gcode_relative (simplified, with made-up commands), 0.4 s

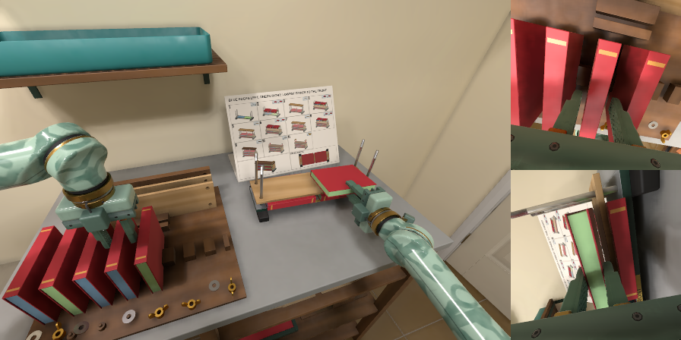R 694 -89 87, 85 52 -10, -9 -4 -100, 22. L 337 381 123, -2 0 -100, 56 -83 -1, 38. Base. Head 18 37. Camera 159 27 512, 76 24 -60, 31 -95 0

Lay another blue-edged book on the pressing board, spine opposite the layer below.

T1 G91 G1 X0.2 Y-0.2 Z-3.3 A0.1 B-0.2 C0.4 S0.0
T2 G91 G1 X-0.8 Y0.2 Z-17.7
